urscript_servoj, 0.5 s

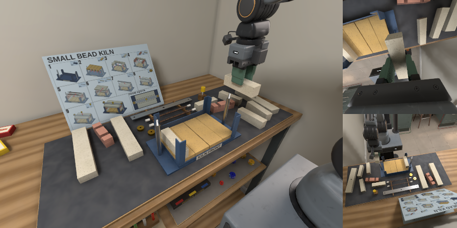R joints 9 -4 122 -5 62 -4, 385 -67 225, 0 -7 -100, -5 -100 7, 29. Torso joints 519. Base. Camera 109 361 410, 70 -43 -57, -53 -85 -1
servoj([0.1634, -0.0665, 2.1238, -0.0804, 1.0749, -0.0730])
rq_move(176)
set_torso([0.519])
set_base([0.000, 0.000, 0.0000])

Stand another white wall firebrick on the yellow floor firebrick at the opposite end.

servoj([-0.0496, 0.1259, 2.2018, -0.1916, 0.8308, 0.1848])
rq_move(214)
set_base([0.000, 0.000, 0.0001])
